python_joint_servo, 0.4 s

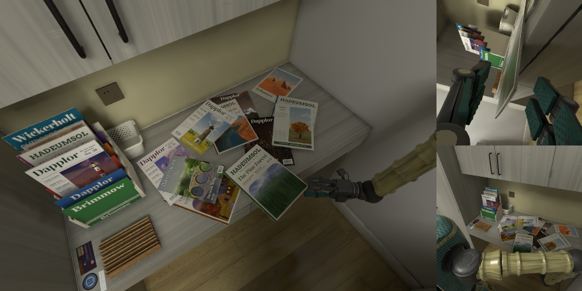R joints 91 57 10 99 68 -77 86, 542 -384 6, 56 83 0, 0 0 -100, 56. Torso joints 725. Base. Camera 340 66 909, 52 -20 -83, -46 -89 -7
arm.servo_j([1.581, 0.995, 0.177, 1.728, 1.188, -1.340, 1.500])
arm.gripper.move(0.056)
torso.move(0.725)
base.move(0.000, 0.000, 0.000)

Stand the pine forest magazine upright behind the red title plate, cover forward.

arm.servo_j([1.573, 0.964, 0.206, 1.740, 1.224, -1.314, 1.490])
arm.gripper.move(0.018)
